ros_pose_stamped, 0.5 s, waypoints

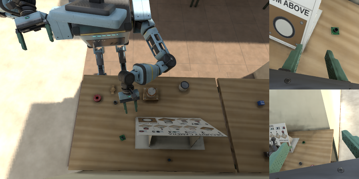R 381 -269 453, 92 22 -33, 19 -98 -10, 110. L 634 114 114, 65 5 -76, 8 -100 0, 48. Base. Camera 903 77 1016, -40 7 -91, 13 99 2
right_pose: {position: {x: 0.3808, y: -0.2687, z: 0.4534}, orientation: {x: -0.815, y: -0.049, z: -0.568, w: 0.098}}
right_gripper: {position: 0.1100}
left_pose: {position: {x: 0.6343, y: 0.1141, z: 0.1144}, orientation: {x: -0.937, y: -0.036, z: -0.347, w: 0.014}}
left_gripper: {position: 0.0476}
base: {forward: 0.0000, left: 0.0000, turn_left: 0.000}

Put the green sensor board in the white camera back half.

right_pose: {position: {x: 0.3808, y: -0.2688, z: 0.4533}, orientation: {x: -0.815, y: -0.050, z: -0.568, w: 0.099}}
left_pose: {position: {x: 0.7571, y: 0.0452, z: 0.0599}, orientation: {x: -0.927, y: -0.087, z: -0.363, w: 0.032}}
left_gripper: {position: 0.0435}
base: {forward: 0.0000, left: 0.0001, turn_left: 0.000}
